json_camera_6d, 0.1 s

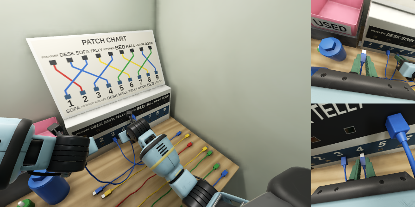R -150 168 685, -41 32 85, 79 -34 51, 15. L -272 177 465, -41 33 85, 79 -34 51, 15. Base. Head -22 34. Camera 603, 0 -83 -56
{"right": {"position": [-0.150, 0.168, 0.685], "rotation": [-0.457, -0.882, 0.114, 0.790, -0.344, 0.508], "gripper": 0.015}, "left": {"position": [-0.272, 0.177, 0.465], "rotation": [-0.454, -0.883, 0.119, 0.792, -0.338, 0.509], "gripper": 0.015}, "base": [0.000, 0.000, 0.000], "head": [-0.380, 0.592]}

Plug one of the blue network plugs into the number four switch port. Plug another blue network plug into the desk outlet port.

{"right": {"position": [-0.156, 0.164, 0.691], "rotation": [-0.454, -0.884, 0.114, 0.791, -0.341, 0.508], "gripper": 0.000}, "left": {"position": [-0.272, 0.177, 0.465], "rotation": [-0.454, -0.883, 0.120, 0.792, -0.338, 0.508], "gripper": 0.000}, "base": [0.000, 0.000, 0.000], "head": [-0.380, 0.592]}
